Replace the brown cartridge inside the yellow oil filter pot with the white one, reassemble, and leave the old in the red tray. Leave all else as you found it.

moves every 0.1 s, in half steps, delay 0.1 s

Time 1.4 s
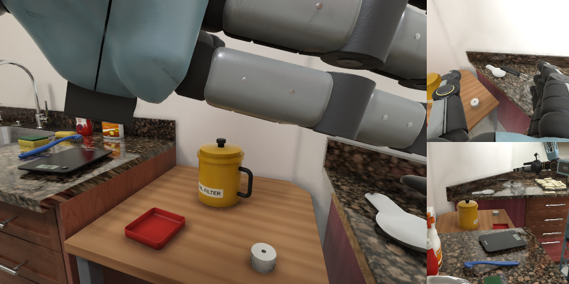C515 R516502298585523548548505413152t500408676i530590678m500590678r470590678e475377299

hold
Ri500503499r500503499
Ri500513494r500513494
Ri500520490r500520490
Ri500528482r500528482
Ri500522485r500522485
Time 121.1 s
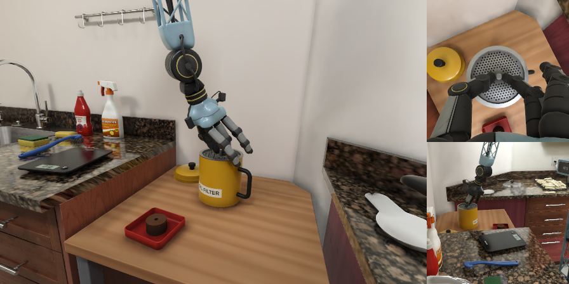C515 R503554418537588528567495426012t500483676i530594676m500518678r470594676e450384367

R500498500t500490500i500510495m500507500r500510495
R500488500t500485500i500517491m500510500r500517491
R498472501t500485500i500517491m500512500r500517491
R497450505500498500500t500487500i500516489m500512500r500516490
R492436512500494500500t500488500i500515489m500512500r500514489
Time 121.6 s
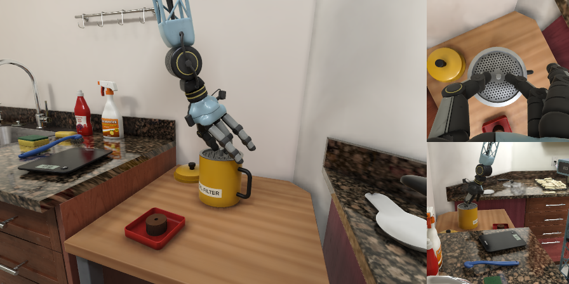C515 R503550418537588528567495426036t500470676i530611668m500529678r470611668e448379366

R482446529498488501500t500491500m500509500r500511491
R471464546500482503500i500507494m500505500r500508494
R463478564501476502500
R457484572501470502500i500501499
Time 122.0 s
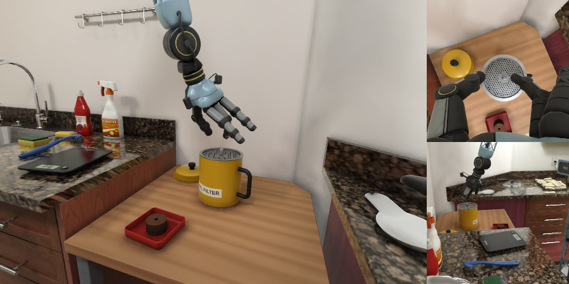C515 R498539426533589532575496434056t500460676i530623658m500539678r470624658e443373365

R452492576501468502500i500502499
R451502577504468502500
R452516579506468500500
R454530575506468500500
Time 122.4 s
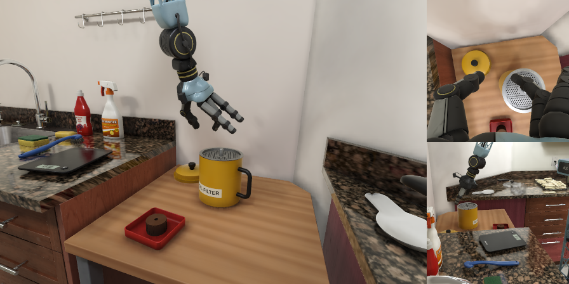C515 R488538441525588539587497451057t500459676i530625657m500539678r470624657e444374366

R459552568507472499500
R465574560507476499500i500502498
R473592545506482500500
R482598531504488499500
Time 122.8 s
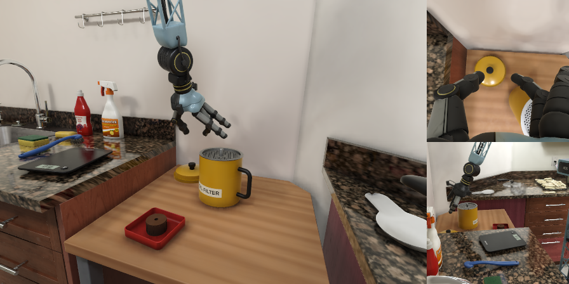C515 R478551457516587547596498472057t500459676i530623659m500539678r470624657e453393370

R486596520504492499500
R489584512503494500500
R495562507503498500500
R498538504503498500500
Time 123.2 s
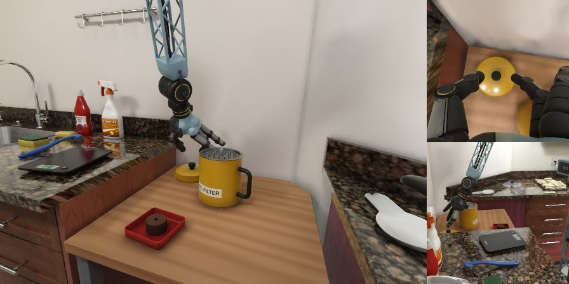C515 R475571462513586550598498478057t500459676i530623659m500539678r470624657e458410373

R496518501
R500504500
hold
hold
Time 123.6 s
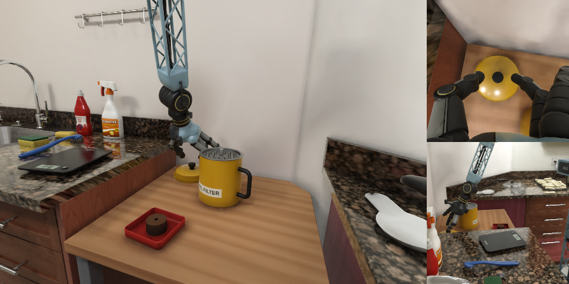C515 R475574462512585550598499479057t500459676i530623659m500539678r470624657e459412373

R499508498t500502500i500502498m500499500
R500520500t500505500m500496500
R501532502
R501536502t500505500m500495500
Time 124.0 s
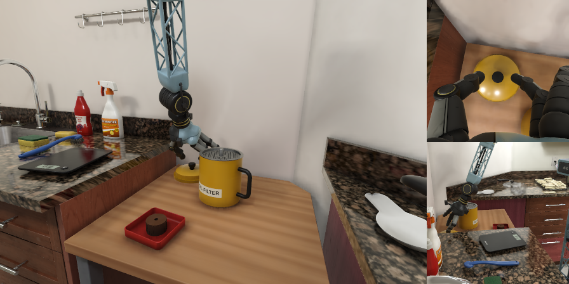C515 R475577462512585550598499479053t500461676i530622659m500537678r470624657e459416373

R500530500t500505500m500496500
R499520498t500505500m500496500
R500508500t500505500m500496500
Rt500505500m500496500
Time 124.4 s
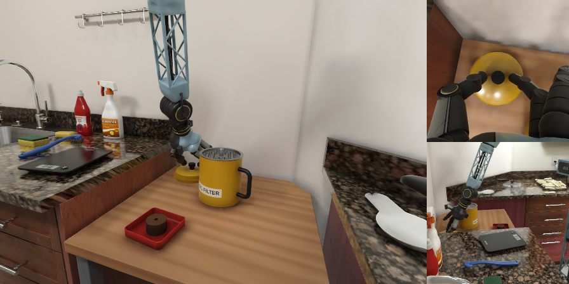C515 R475583462512585550598499479044t500466676i530622660m500533678r470624657e460420374

R500500500t500505500m500496500
Rt500505500m500496500
Rt500505500m500496500
Rt500505500m500496500
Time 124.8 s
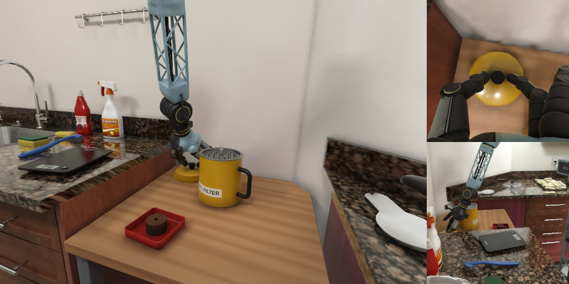C515 R475583462512585550598499479034t500471676i530622660m500528678r470624657e460421374

Rt500505500m500496500
Rt500499500m500496500
Rt500499500m500496500
Rt500505498i500502498m500493498r500498501
Rt500512496i500498502m500485495r500494505
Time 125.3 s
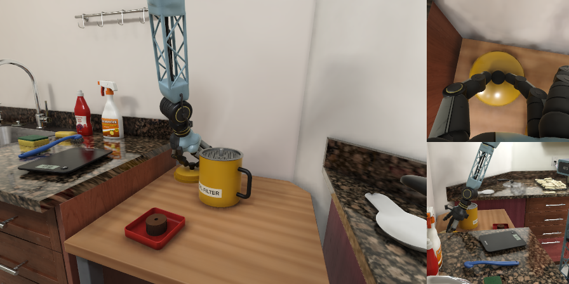C515 R475583462512585551598499479026t500474676i530622660m500523678r470624658e460421374

Rt500518494i500494505m500479491r500493506
Ri500492507r500492506
Ri500492506m500479492r500492506
Ri500493505m500478492r500492506
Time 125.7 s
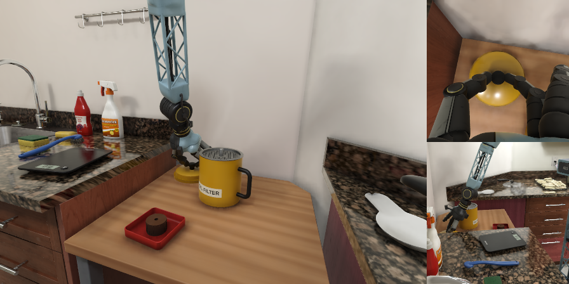C515 R475583462512585550598499479023t500477675i530615666m500523677r470616664e460421374

R500488500i500494504r500492505
R502472499i500494504r500492505
R502448496500502500500i500495503r500492505
R502424493500504500500i500496502r500492505
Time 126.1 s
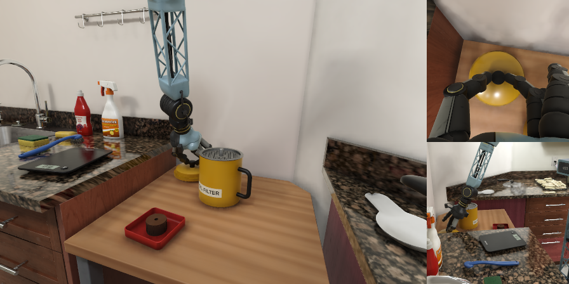C515 R476579462512585550598499478023t500477675i530607670m500523678r470607670e460419373

R505406488500506500500i500497502m500478491r500492505
R508400482497510500500i500496502r500494503
R514398477497514500500
R514400474498516501500
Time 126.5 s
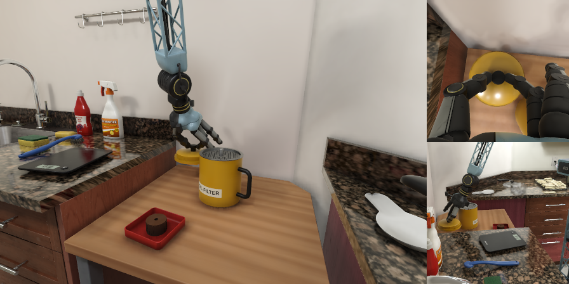C515 R478557458517586549596498471023t500477675i530602674m500523678r470598675e454395371

R519404464497520503500i500498501r500498500
R526412456496524501500i500497501r500498501
R527430455497528500500
R529452451500530500500
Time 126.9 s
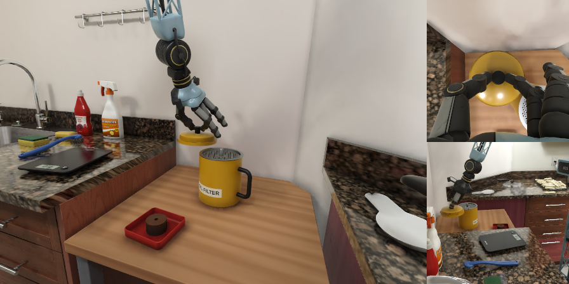C515 R482540451523587545590499457023t500477675i530599675m500523678r470596676e447380368

R532472448500530500500i500497501r500499500
R535484446499530498500
R529494448500530497500e469486516
R527496452503530497500
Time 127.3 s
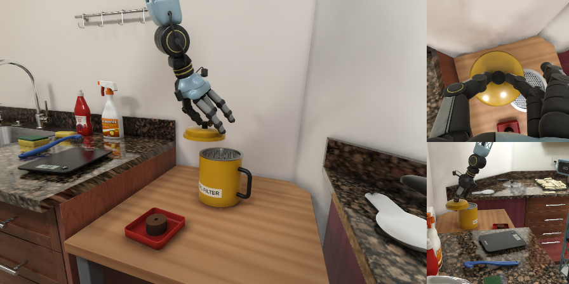C515 R490534439532586539578499438023t500477675i530596676m500523678r470595676e440372367

R524500460502524499500
R516504473499516498500
R505506488
hold
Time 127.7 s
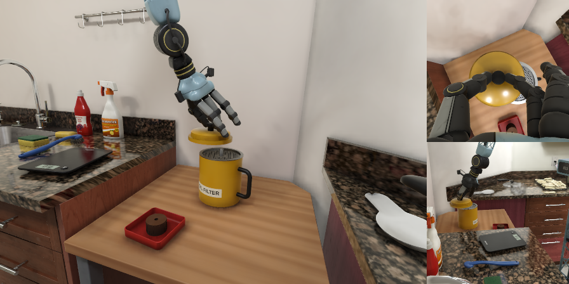C515 R494535432539586534568498426023t500477675i530596676m500523678r470595676e437370369

hold
hold
R503498492
R511498482
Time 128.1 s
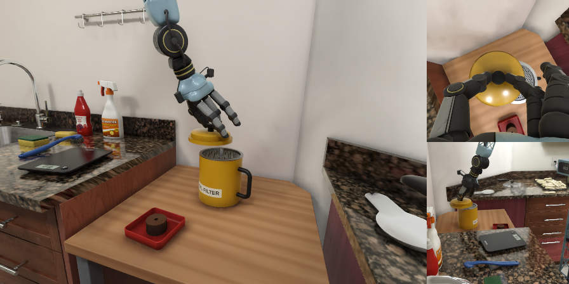C515 R494535432539586534568498426023t500477675i530596676m500523678r470595676e437371370

R522500465
R532502451
R533504447
R530508450
